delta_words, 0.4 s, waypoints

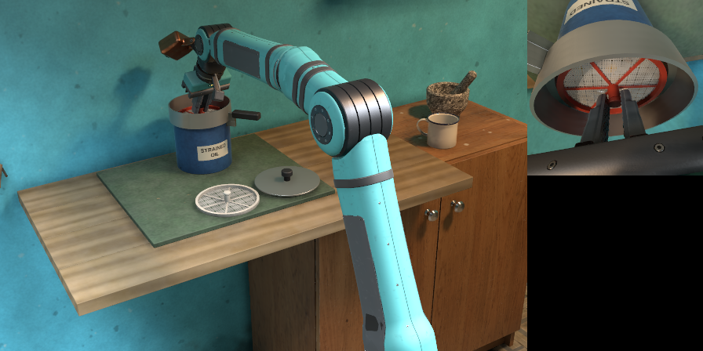R -188 658 1736, -27 87 42, -84 0 -54, 16. Base. Camera 827, -2 44 90, 100 4 0

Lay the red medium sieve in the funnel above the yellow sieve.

R down 26 close 16 B500500501
